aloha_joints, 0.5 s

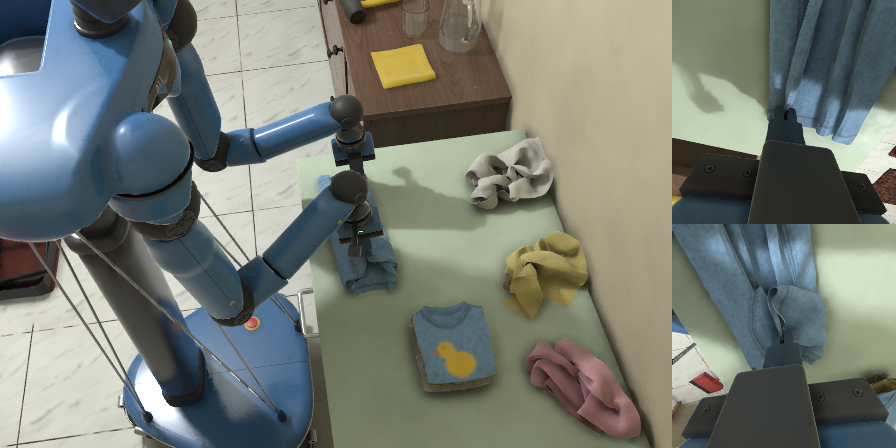R joints -32 2 112 -4 -108 -60, 412 -27 854, 14 0 -99, 99 1 14, 2. L joints -1 -3 114 0 -106 -88, 428 208 831, 9 0 -100, -100 -1 -9, 3. Torso joints 675. Base. Camera 297 -898 2172, 4 58 -81, 99 -13 -5
[-0.025, -0.051, 1.987, -0.004, -1.844, -1.540, 0.03, -0.560, 0.041, 1.955, -0.077, -1.881, -1.044, 0.03, 0.675, 0.000, 0.000, 0.000]

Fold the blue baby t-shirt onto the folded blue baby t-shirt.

[-0.025, -0.027, 1.940, -0.003, -1.882, -1.539, 0.00, -0.554, 0.039, 1.921, -0.042, -1.900, -1.036, 0.00, 0.675, 0.000, 0.000, 0.000]
